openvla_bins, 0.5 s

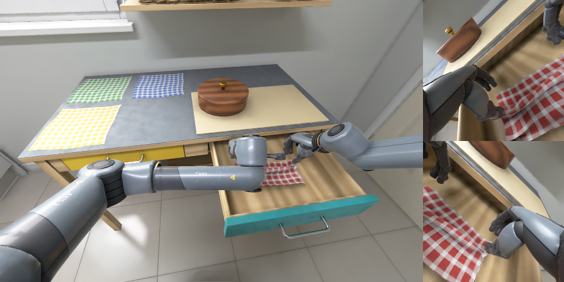R 306 56 654, -1 68 73, -21 -71 67, 28, tips 17 25 123, 26 69 125, 6 69 124, -13 40 66. L 105 74 637, 0 67 74, 9 74 -67, 51, tips 17 -13 123, 27 -81 125, 6 -81 125, -13 -40 67. Base. Head 0 45. Camera 1221, 0 -71 -71

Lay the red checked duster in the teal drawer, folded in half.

128 119 121 130 128 128 74 128 128 128 128 128 128 128 128 128 128 128 128 128 118 120 130 128 128 138 128 128 128 128 128 128 128 128 128 128 128 128 128 128 128 128 128
